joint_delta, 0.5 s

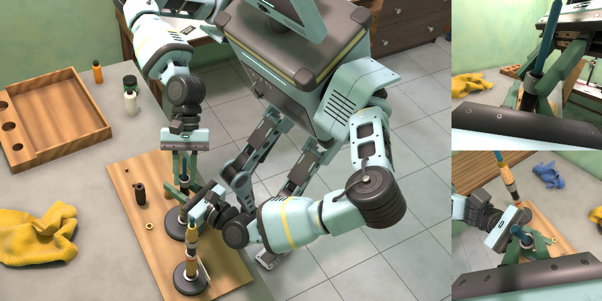R joints 147 10 -110 100 -97 40 -131, 528 113 210, 41 50 -76, 78 -63 0, 26. L joints -45 137 45 102 -125 -44 -150, 536 80 172, 18 -98 0, -98 -18 -1, 28. Torso joints 360. Base. Camera 921 620 1061, -47 -46 -75, -75 66 7

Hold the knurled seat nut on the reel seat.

R499498503495508501491474 L517461480538487503491498 B500500500
